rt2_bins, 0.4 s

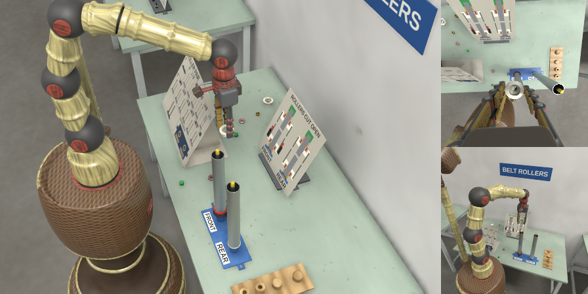R 498 29 459, 1 1 -100, 48 -88 -1, 43. Base. Camera 691 -1049 1539, -13 67 -73, 99 16 -3

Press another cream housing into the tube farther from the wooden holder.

0 129 120 119 128 128 128 193 128 128 128
